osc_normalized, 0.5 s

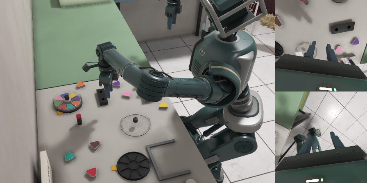R 305 -358 173, -1 0 -100, -20 -98 0, 60. L 482 222 120, 0 0 -100, 10 -99 0, 36. Base. Camera 128 1138 938, 18 -74 -64, -97 -24 0

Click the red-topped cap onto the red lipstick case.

[0.000, 0.000, 0.000, 0.000, 0.000, 0.000, -0.10, 0.481, 0.458, -0.133, -0.009, 0.003, 0.066, 0.35, 0.000, 0.000, 0.000]
